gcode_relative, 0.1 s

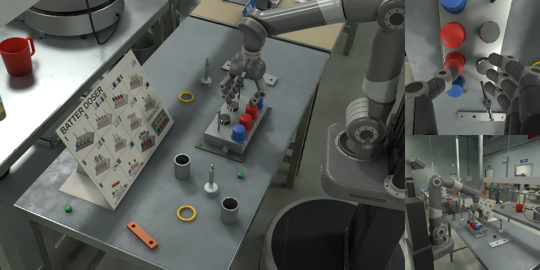R 458 -55 938, 6 -1 -100, 98 -21 6, 49, tips 0 -37 176, 30 35 178, 0 35 178, -30 35 178. Base. Camera 352 1274 2017, 13 -71 -69, -98 -20 3

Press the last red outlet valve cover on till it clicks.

G91 G1 X0.2 Y0.2 Z-5.6 A0.0 B0.0 C0.0 S50.5
